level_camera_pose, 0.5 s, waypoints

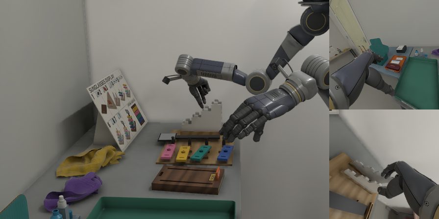R 141 485 1904, 35 94 2, 14 -7 99, 35, tips 15 22 124, 23 72 125, 6 72 125, -10 40 66, -21 39 60. L 166 338 1011, -48 87 10, 74 34 58, 96, tips 15 12 123, 21 -106 124, 4 -106 125, -13 -107 122, -28 -104 102. Base. Camera 1438, -1 26 97, 100 4 0
R535621726535594502514493599035t500500500i500500500m500500500r500500500l500500500 L542585503452587510574534558096t500500500i500500500m500500500r500500500l500500500 B500500500

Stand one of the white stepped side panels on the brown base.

R538631726535594501515494599018t500509500i500491500m500490500r500500499l499500499
